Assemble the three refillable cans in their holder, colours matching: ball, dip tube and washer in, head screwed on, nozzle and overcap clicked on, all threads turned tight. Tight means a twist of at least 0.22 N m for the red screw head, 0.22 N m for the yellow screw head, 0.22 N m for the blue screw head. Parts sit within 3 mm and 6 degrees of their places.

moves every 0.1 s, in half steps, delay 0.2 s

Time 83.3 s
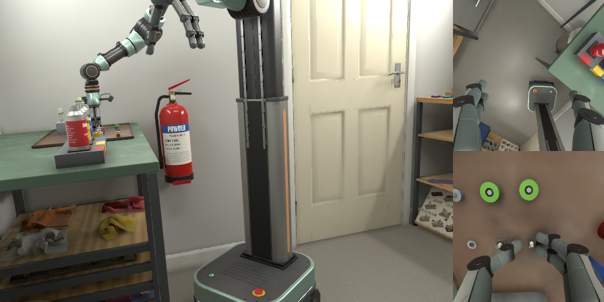C511 R354542642500600500529500404021t500481645i512519646m488518647e414442675 L468479456500600500422500562126t500575645i512426647m488426647e515447515

Rt500504500i500496500m500495500
Rt500505500i500495500m500495500
Rt500505500i500495500m500495500
Rt500505500i500495500m500498500
Rt500505500i500495500m500501500
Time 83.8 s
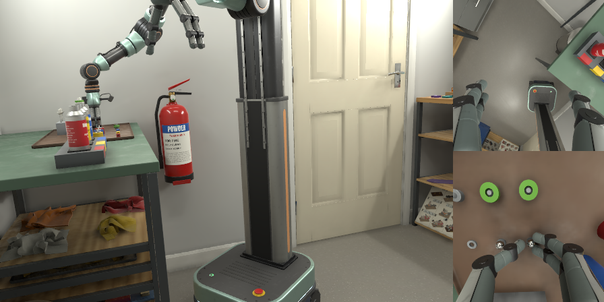C511 R354542642500600500529500404006t500488646i512512647m488511647e414442675 L468479456500600500422500562126t500575645i512426647m488426647e515447515

Rt500501500i500499500m500499500
Rt500503498i500497498m500495498
R502494502i500497498
R502478502t500504499i500496499
R504460496t500504499m500496499
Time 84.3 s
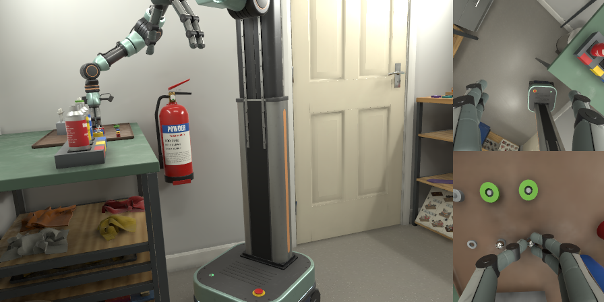C511 R354542642500600500529500404004t500489645i512511646m488510646e414442675 L468479456500600500422500562126t500575645i512426647m488426647e515447515

R512442475500498500500
R522434448502496498500m500497500
R530440423502494498500
R534450405
R536460399500498500500
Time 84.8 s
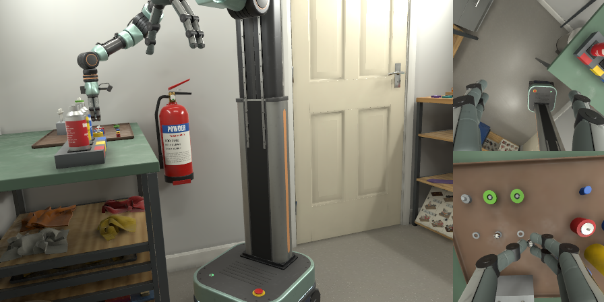C511 R357529632501600501531501405003t500490646i512510647m488509647e411435679 L468479456500600500422500562126t500575645i512426647m488426647e515447515

R534464397
R530466397498500500500
R530468395
R530470397
R529466393
